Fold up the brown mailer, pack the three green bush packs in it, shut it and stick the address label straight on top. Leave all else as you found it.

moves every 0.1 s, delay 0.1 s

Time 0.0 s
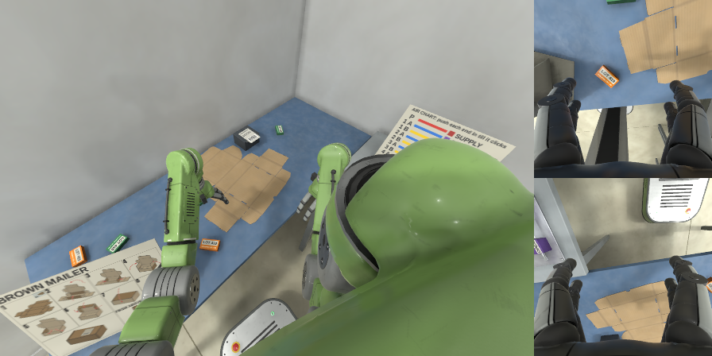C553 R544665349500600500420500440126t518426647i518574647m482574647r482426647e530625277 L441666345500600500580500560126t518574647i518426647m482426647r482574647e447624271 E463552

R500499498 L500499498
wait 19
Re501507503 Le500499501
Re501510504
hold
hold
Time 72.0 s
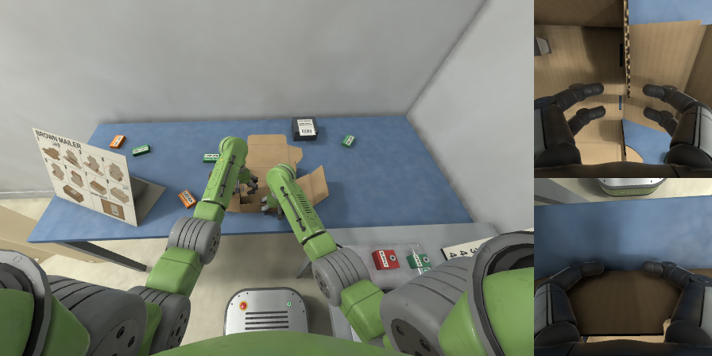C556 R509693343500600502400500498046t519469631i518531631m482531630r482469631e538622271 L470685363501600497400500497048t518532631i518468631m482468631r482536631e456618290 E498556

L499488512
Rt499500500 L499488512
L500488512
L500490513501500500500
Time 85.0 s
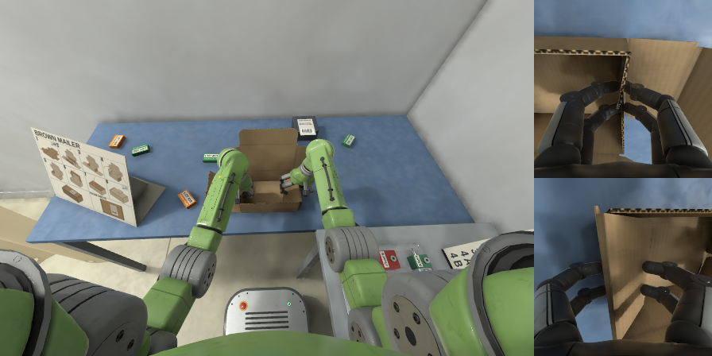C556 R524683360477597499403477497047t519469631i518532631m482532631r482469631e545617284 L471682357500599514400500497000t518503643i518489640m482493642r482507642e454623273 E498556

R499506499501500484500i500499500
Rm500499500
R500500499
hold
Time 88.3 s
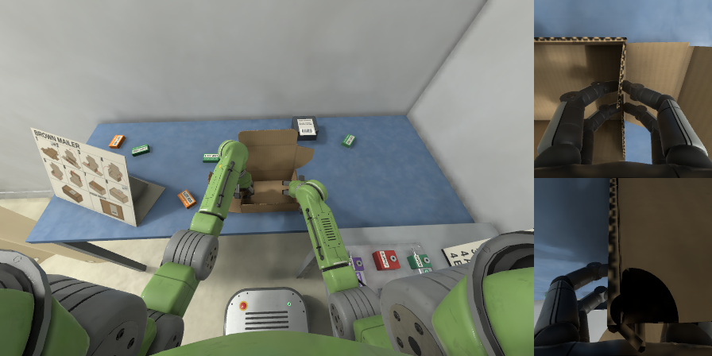C556 R528684367495579562400497495010t519490625i518516628m482515626r482491627e546631253 L471682356500600499400500498000t518503643i518488640m482493642r482507642e455619281 E498556

hold
hold
hold
R499505500500500499500t500502499i500489493m500490494r500515490
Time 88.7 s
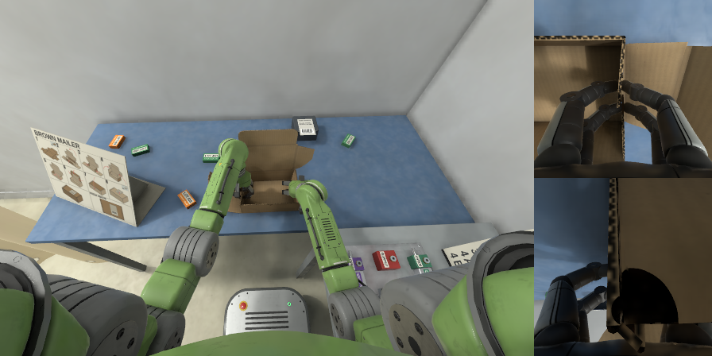C556 R528684367495579561400497495010t519490625i518516627m482515626r482491627e546631252 L471682356500600497400500498000t518503643i518488641m482493642r482507642e456618282 E498556

R499512501500500498500t500501500i500491494m500492495r500514492
R499517500500500498500t500500501i500493496m500493497r500512493
R499521498499501498500t500499501i500496498m500495498r500511495
R499523498i500499501m500497500 L500501501
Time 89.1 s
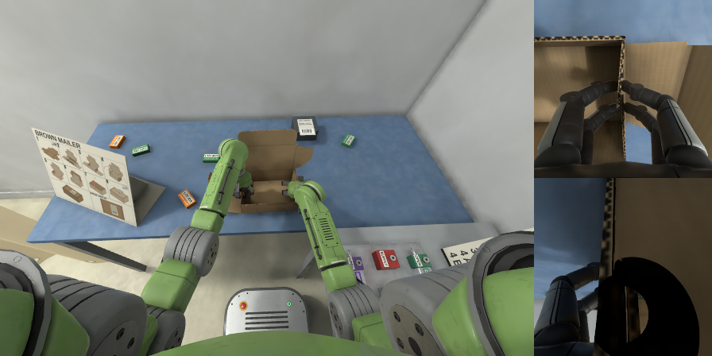C556 R528686369497578563400499496007t519490625i518513624m482514625r482492626e546631254 L471682357500600497400500498000t518502643i518488641m482493642r482507642e455618283 E498556

R500526497i500498500r500510496
R500525497500501498500i500499500r500509496 L500501501
R500523498501501497500t500499500r500509496
R500522498502501497500i500499500m500498499
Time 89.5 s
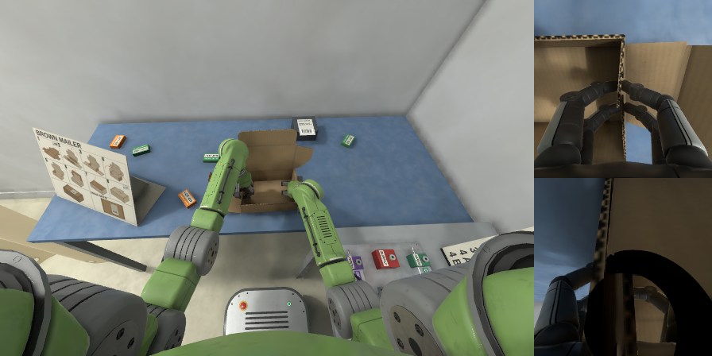C556 R528687369498580560400500497008t519489626i518513625m482514625r482492626e545631257 L471682357500600497400500498000t518502643i518488641m482493642r482508642e456618285 E498556

R500521499503502497500
R500516499504501498500
R499511499504500500500
R499509499
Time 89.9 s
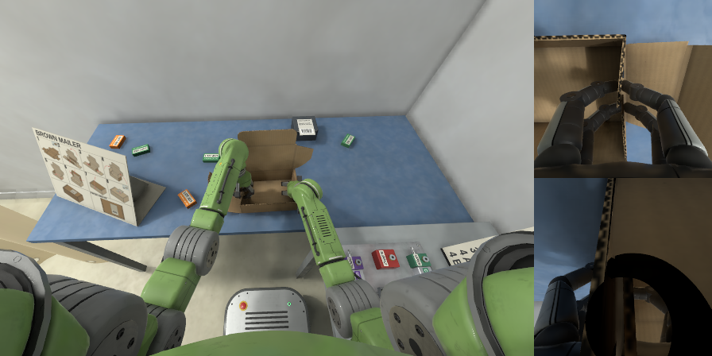C556 R528687369499581559400501496009t519488626i518513626m482514625r482492627e545631257 L471682357500600497400500498000t518502643i518488641m482493642r482508642e455618284 E498556

Rm500498500
R499509499
R500500500500500500500
Rt500507499i500492498m500491497r500515494
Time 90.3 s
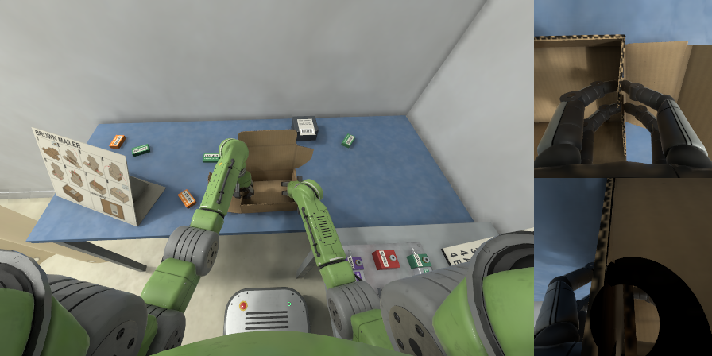C556 R528687368499581559400501497009t519488626i518513626m482514626r482492627e545631256 L471682357500600497400500498000t518502643i518488641m482493642r482508642e455618284 E498556

R499501501m500491497 L499500500
hold
Rt500503499m500490496 L500500498
Ri500491496r500514492 Lr500492496
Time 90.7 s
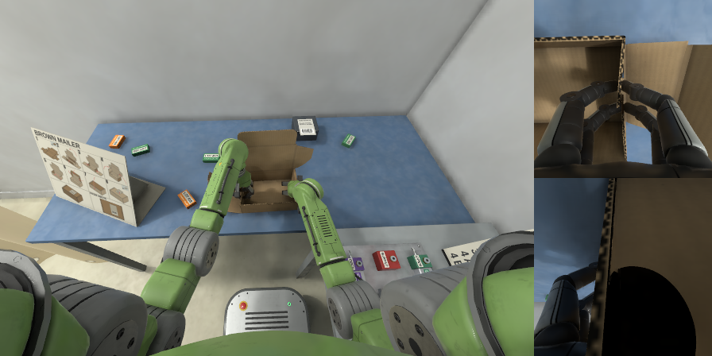C556 R528687368499581559400501497006t519492627i518514627m482515628r482493629e545631255 L471682356500600497400500498000t518502643i518488641m482493642r482508642e456618283 E498556

R500504498503499500500 Lm500509496
R500505497504499500500
L500500500r500491496
R501506497502500500500r500515491
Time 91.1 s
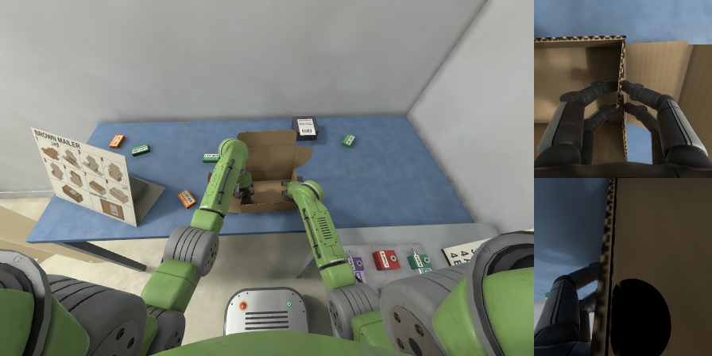C556 R528687368498579561400501496006t519492627i518513627m482514628r482493629e546631254 L471682356500600497400500498000t518502643i518488641m482493642r482508642e456618283 E498556

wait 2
Rm500490494 Lt500494497i500506498m500506498r500494498
R500507497 Lt500499499i500501499m500501499r500499499
Rt500503499 Lt500501500i500499500m500499500r500501500
R501508497 Lt500501501i500499500m500498500r500502500
Rr500515490 Lt500502501i500498500m500498500r500502500
R501509497 Lt500502501i500497499m500497499r500503499
L501495499t500524505i500493495m500492495r500508495
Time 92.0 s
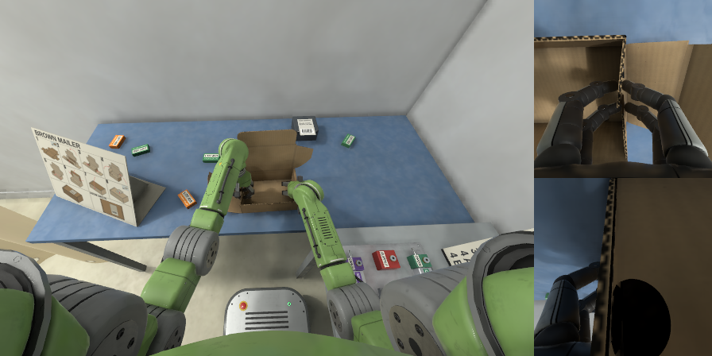C556 R528687368498579561400500496006t519492627i518513627m482514628r482493629e546631255 L471682357500600497400500498002t518504644i518486641m482491643r482510643e456618283 E498556

Ri500492496 L501487500t500534504i500491493m500488492r500511492
L500478500t500533503i500489493m500484492r500514492
L498471499t500523499i500487495m500483494r500516494
L494463499500499499500t500513498i500490497m500487496r500512496
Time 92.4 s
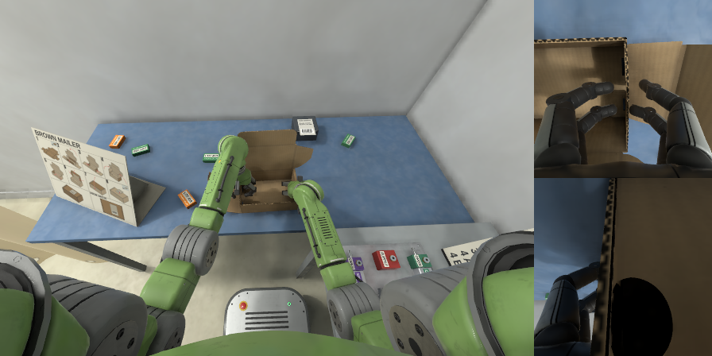C556 R528687368498579561400500496006t519492627i518514627m482514628r482493629e546631255 L472677357500600497400500498040t518535649i518479634m482482635r482519635e456616283 E498556

L486461498500499498500t500506498
L470472495501498495500t500501498r500503498
L456486493502497492500t500498499i500499499m500499499
L448496492502497489500
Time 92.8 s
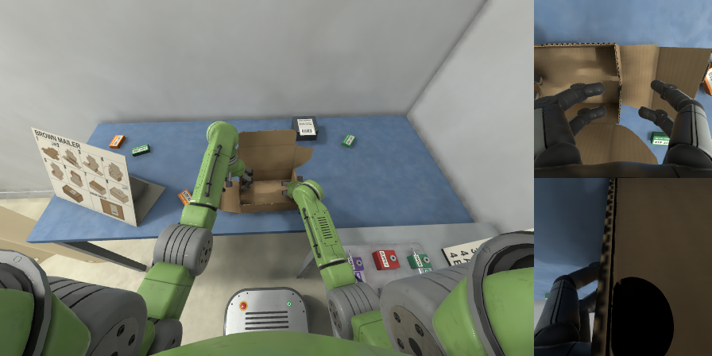C556 R528687368498579561400500496006t519492627i518514627m482515628r482493629e545631255 L465663356504600498400504496062t518547647i518469632m482469631r482531631e453611281 E498556

Ri500492497 L447500492502497487500t500496498
L450504491501498485500t500496497
L453507491501499484500t500496496
L455509491501500483500t500499497
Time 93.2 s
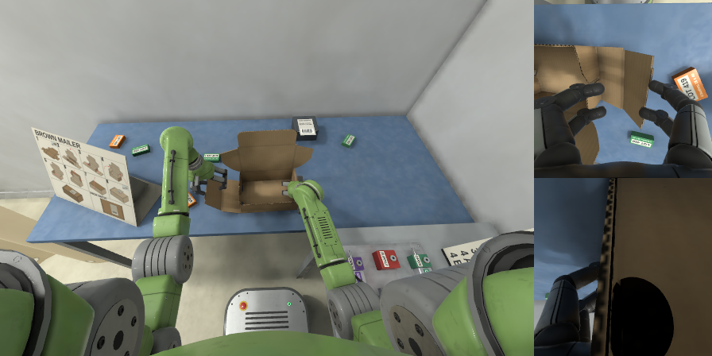C556 R528687368498579561400500496006t519492627i518514627m482515628r482493629e546631255 L445663352523597502403523493058t518542645i518469631m482469631r482531631e443612276 E498556

L457511492501500483500t500499496
L466520493501500484500t500497495
L479530495501500485500t500494493
L502533498501500487500t500494493
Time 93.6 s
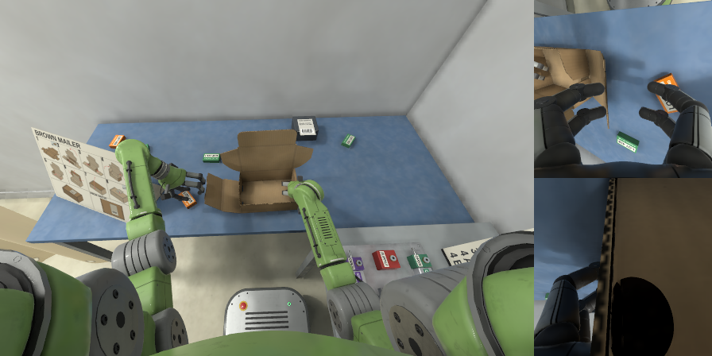C556 R528687368498579561400500496006t519492627i518514627m482514628r482493629e546631255 L428668349546589503412546493055t518540640i518469631m482469631r482531631e433613278 E498556

Ri500492496m500490495r500514492 L521528501501500490500t500495494
L533514502501500490500t500496496
L536499502501500489500t500497497
L537491502501499489500e509504495
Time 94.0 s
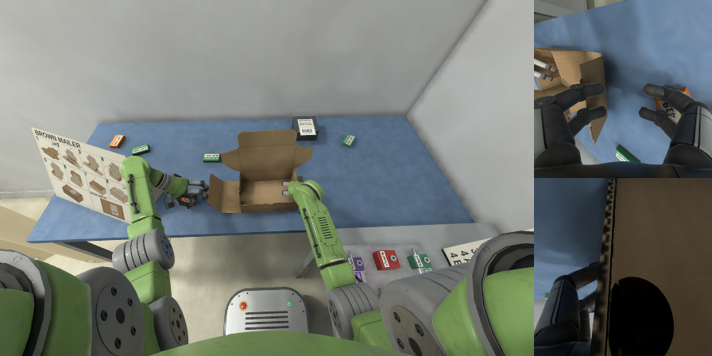C556 R529687368498579561400500496006t519492627i518513627m482515628r482493629e546631255 L434679349561579504421561494048t518533632i518469630m482469631r482531631e431617279 E498556

L537489503501499490500e509504495
L536487505501500491500e509502498
L535485508501500492500
L535486509500500494500
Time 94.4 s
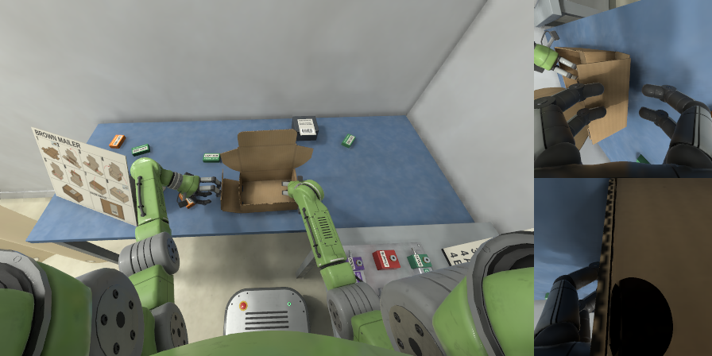C556 R528687368498579561400500496006t519492627i518513627m482515628r482493629e546631255 L449674351572569505431572495047t518531631i518468630m482469631r482531631e434618278 E498556

L535488510500500495500
L536493511
L536499511501500500500
L534508509500500506500
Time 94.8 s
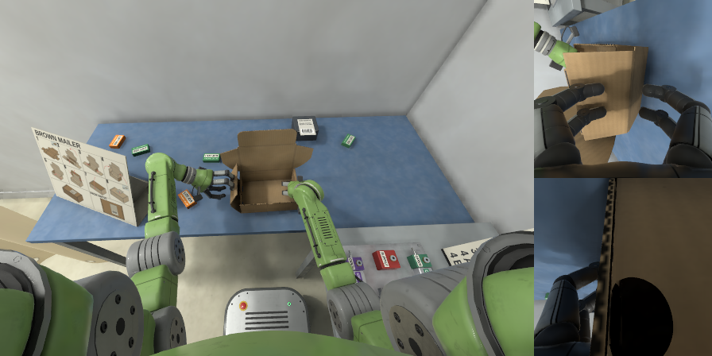C556 R528687368498579561400500496006t519492627i518513627m482515628r482493629e546631255 L463669355577564505436577495046t518531631i518469631m482469630r482531631e438618279 E498556

L529514507499500512500
L520516504499500517500
L510514502499499519500
L505514500499499520500m500499501
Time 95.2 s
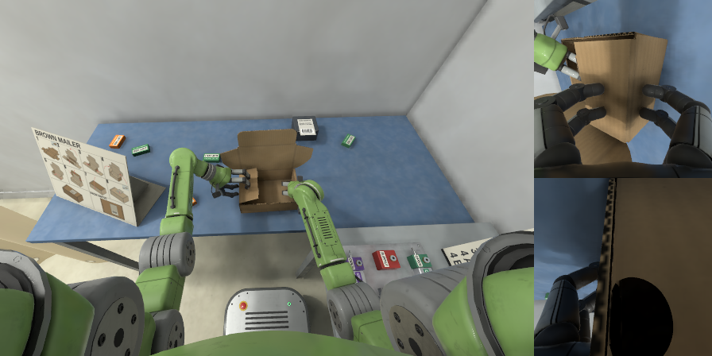C556 R528687368498579561400500496006t519492627i518514627m482515628r482493629e546631255 L475674359567574504426567495046t518531631i518469630m482469630r482531631e443619280 E498556

L504513499499500520500
L504512499499500520500
L503511500499500520500
L502509500498500520500t501500500i500501500
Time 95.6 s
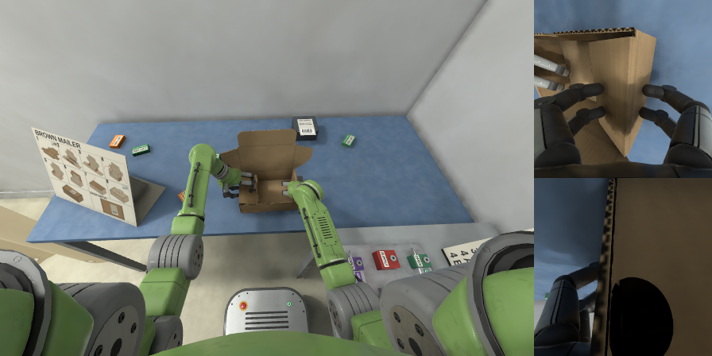C556 R528687368498579561400500496006t519492627i518514627m482515628r482493629e546631255 L476679359543590503410543494047t518531631i518468630m482468631r482531631e448619280 E498556

L502509499498500521500
L502508500499500521500m500501500
L501507500499500519500
L501504500500500512500t499499500i500503499m500503499r500497499
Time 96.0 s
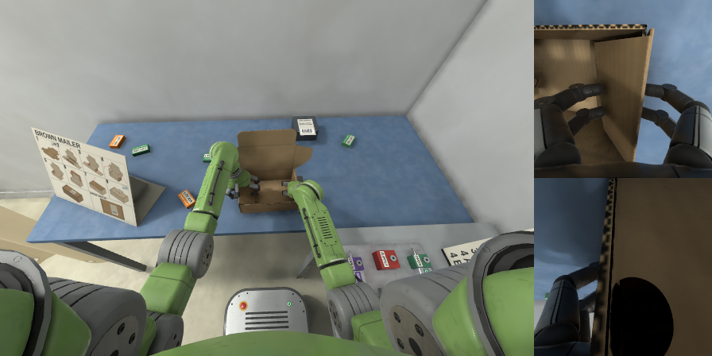C556 R528687368498579561400500496006t519492627i518514627m482515628r482493629e546631255 L475683359516599501401516493047t519531631i518468630m482468631r482531631e454618282 E498556

Lt499497499i500506498m500506498r500494498
Lr500493498
Lt500495499i500506499m500506499r500492499
Lt500497499i500503500m500502500r500495499
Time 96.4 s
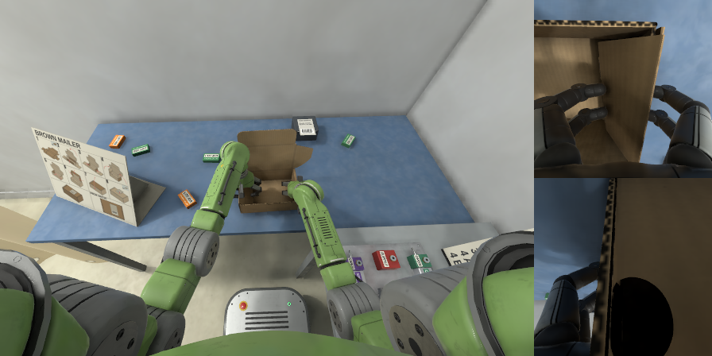C556 R528687368498579561400500496006t519492627i518514627m482514628r482493629e546631255 L475685359505600501400505493042t518530630i518472629m482472630r482529630e456618283 E498556

Lt500499500i500501501m500500501r500497500
Li500499501m500498501r500498500
L501500500501500500500t500499500i500500501m500501500r500496500
L500501502507500502500t500493498i500508498m500509497r500488496
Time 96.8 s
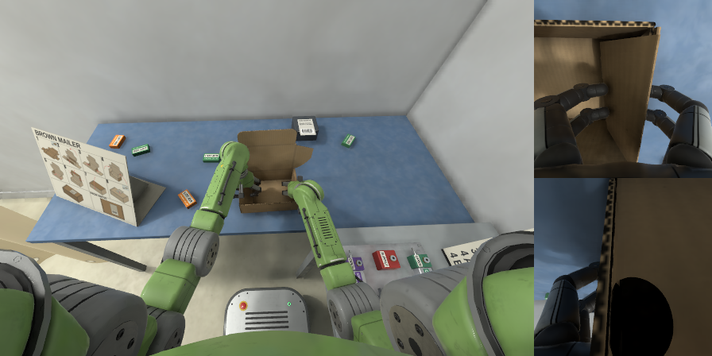C556 R528687368498579561400500496006t519492627i518514627m482515628r482493629e546631255 L475685359505600501400505493039t518529630i518474629m482473630r482528630e456618283 E498556

L498501503514500503500i500510497m500510496
L497500504518500502500t500491498i500513496m500512496r500486495
L498499505519500502500t500492498i500510497m500509497r500486495
L498498506519500502500t500492499i500510497m500507498r500487495
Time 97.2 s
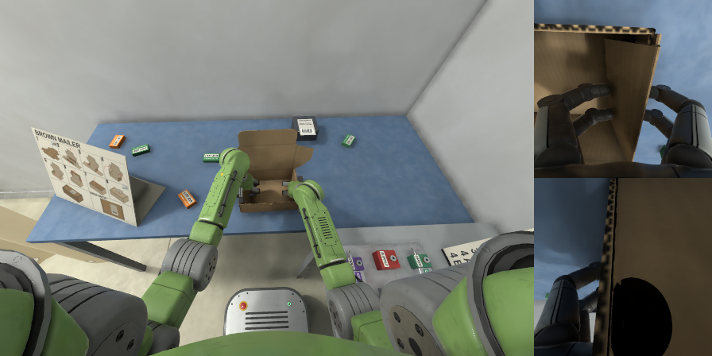C556 R528687368498579561400500496006t519492627i518513627m482514628r482493629e546631255 L474685360502599516400504493028t518523628i518479628m482482627r482523629e455622275 E498556

Rm500491495 L498498506519500501500t500493498i500510497m500507498r500487495
L497498506520500501500t500493498i500510496m500507497
Rr500515491 L496498506520500502500i500510496m500507497r500489495
L496498505520501502500i500510496m500508496r500490494
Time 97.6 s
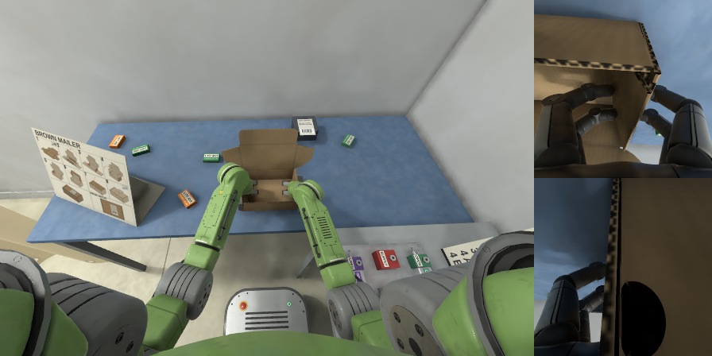C556 R529687369499579561400500497005t519492627i518513627m482514628r482492629e545631255 L472684363500591541400503493020t518519628i518483628m482486627r482517629e452627263 E498556

L496499504518501502500t500495499i499510496r499490494
Rm500492496 L496500503512500501500i499510496m500509495
L496499502i499511496
Ri500491496 Li499511496m500510494r499491495
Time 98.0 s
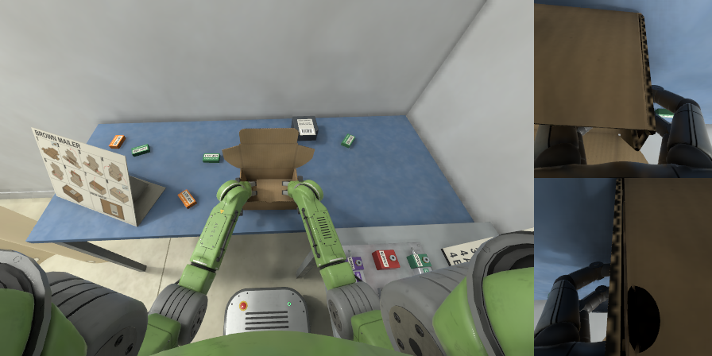C556 R528687369499579561400500498005t519492627i518514627m482513628r482492630e545631256 L471683365499580560400503495015t518515627i518484627m482487626r482514628e450631253 E498556

L497500502t500496499i499511495m500511493r499490494
Li499512495m500512492r499490494
Lt500496498i499512494r499489493
Lt500495498i499513494m500513491r499489493
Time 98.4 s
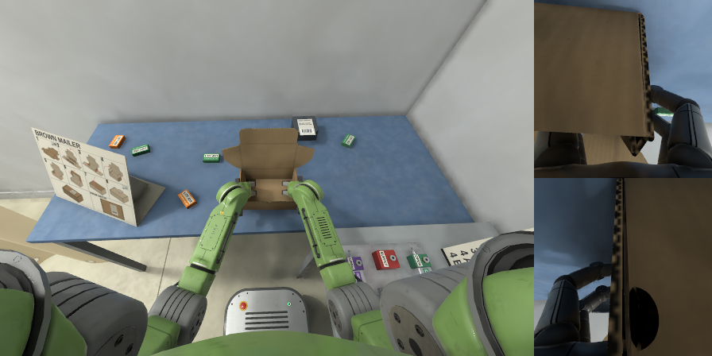C556 R528687369499579561400500498005t519492627i518514627m482513628r482492630e545631255 L471684365499579561400503495014t518515627i518485627m482487626r482513627e450631253 E498556

Li499513494m500514490r499488493
Li499513494r499488493
Li499512494r499488493
Li499512494r499489493
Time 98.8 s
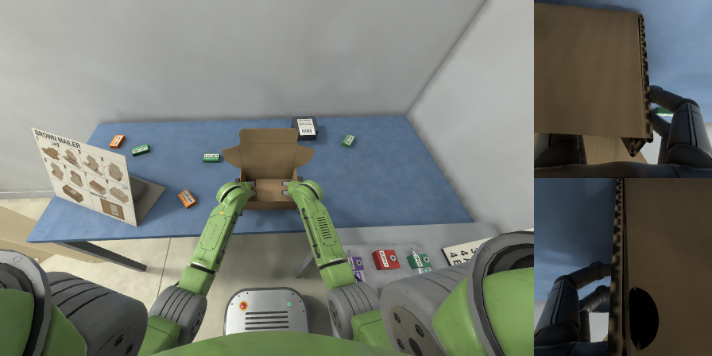C556 R528687369499579561400500498005t519492627i518514627m482513628r482492630e545631255 L471684365499579561400503495012t518514626i518486627m482488626r482513627e450631253 E498556

L498500501t501497499i499511495m499513490r499490494
L498506501501499501500t501498500i499509496m499511491r499492495
L498512501500499502500t500499501i499507497m499510492r499493496
L498516501500499502500t500500501i499505498m499508494r499494497
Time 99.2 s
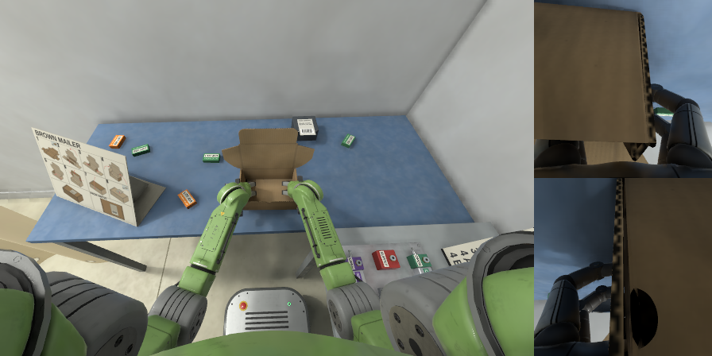C556 R528687369499579561400500498005t519492627i518514627m482513628r482492630e545631255 L471684365498578562400502494011t519515627i518487626m482488625r482513627e450631253 E498556

Rr500516490 L498520500499499502500i499502501m499507496r499495499
L498523498i499500501m499505498r499495499
L498525498t500498498i500502498m500501502r500494497
L497524498499499501500t500498498m500501503
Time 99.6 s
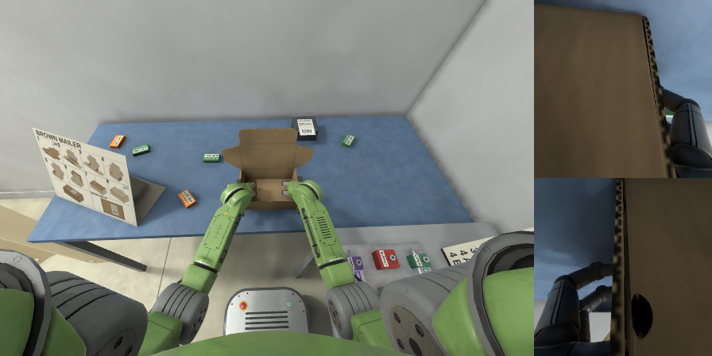C556 R528687369499579561400500498005t519492627i518514628m482513628r482492630e545631256 L471687366495578562400500492010t519516628i518489626m482490622r482514627e450632255 E498556

L497522498500499501500t500491497i500509496m500507501r500486495
R499509498 L497520498501500501500i500508499m500508500r500487496
L497518498502501500500m500508498
L498513498
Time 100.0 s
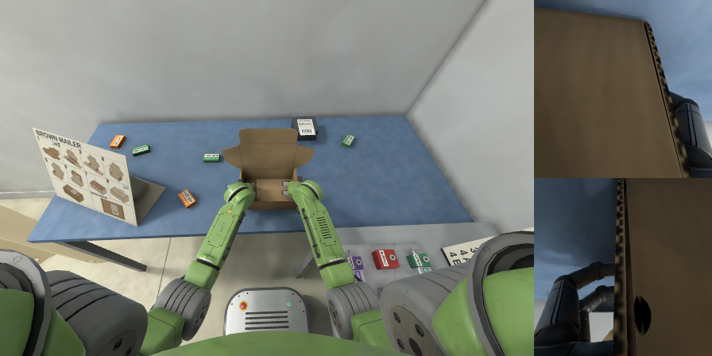C556 R528687369499579561400500498005t519492627i518514628m482513628r482492630e545631256 L470688366491580560401496490006t519514627i518492625m482490626r482512627e451632257 E498556

L498509499502502498500m500508497
L498505499502503497500
L498502499
L498502499502502497500
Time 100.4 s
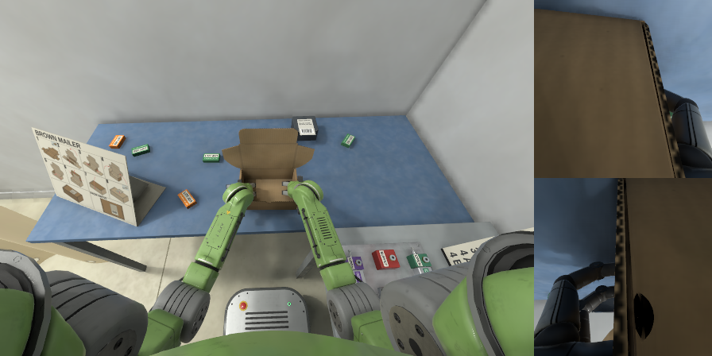C556 R528687368499579561400500498005t519493627i518514628m482513628r482492630e545631255 L470687365492580560400497491006t519514628i518492627m482491627r482512628e451632255 E498556

hold
hold
L500499507502506498500i500507496m500509495
L500495513502509498500
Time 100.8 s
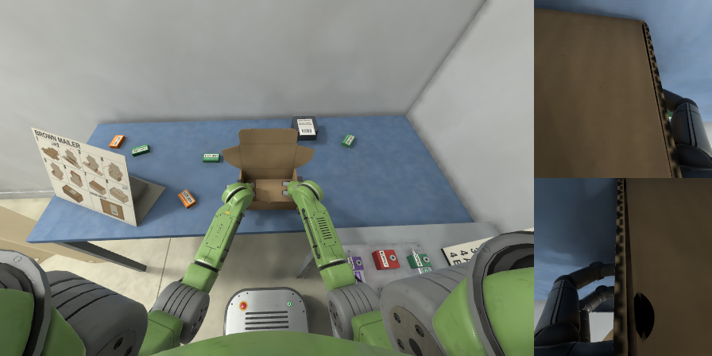C556 R528687368499579561400500498005t519493627i518514628m482513628r482492630e545631255 L470687366494580560400498492006t519514629i518492627m482491628r482512629e451632255 E498556

Ri500491495 L500495512
Rt500501500i500490495 L501496506502504498500
hold
hold
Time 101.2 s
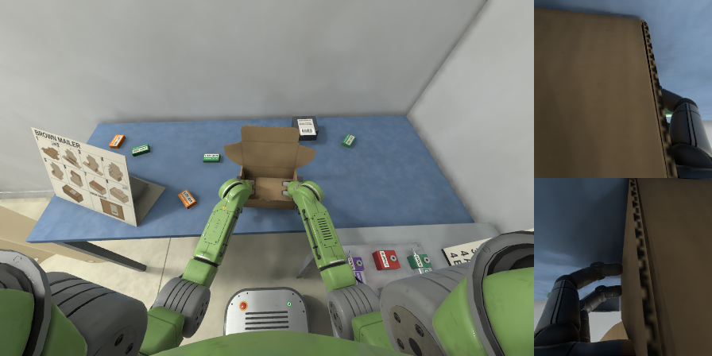C556 R528687368498578562400499498006t519493626i518515628m482513628r482492630e546631254 L471686368497580560400498498005t519514629i518493627m482491628r482512629e451631257 E498556

hold
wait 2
L501501500502502498500
L501503500502503497500
L501508500501502498500
